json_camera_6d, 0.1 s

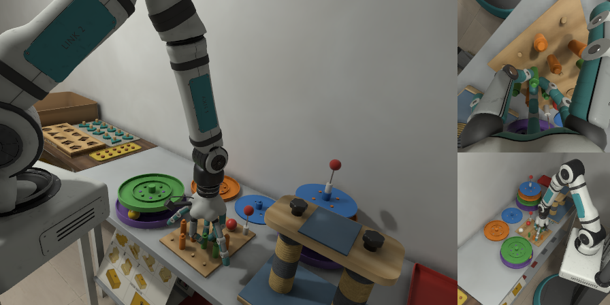R -67 239 773, -9 91 40, 64 -26 73, 12, tips 0 -13 145, 107 -35 134, 8 12 145, -8 11 146, -108 -35 133. Base. Camera 583, 9 -91 -40
{"arm": {"position": [-0.067, 0.239, 0.773], "rotation": [-0.767, -0.320, 0.556, 0.635, -0.262, 0.726], "gripper": 0.012, "thumb": [0.000, -0.013, 0.145], "index": [0.107, -0.035, 0.134], "middle": [0.008, 0.012, 0.145], "ring": [-0.008, 0.011, 0.146], "little": [-0.108, -0.035, 0.133]}, "base": [0.000, 0.000, 0.000]}

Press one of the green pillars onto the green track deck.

{"arm": {"position": [-0.067, 0.239, 0.772], "rotation": [-0.767, -0.320, 0.556, 0.635, -0.262, 0.726], "gripper": 0.000, "thumb": [0.000, 0.010, 0.128], "index": [0.101, -0.033, 0.139], "middle": [-0.005, -0.006, 0.131], "ring": [0.005, -0.008, 0.131], "little": [-0.101, -0.033, 0.138]}, "base": [0.000, 0.000, 0.000]}
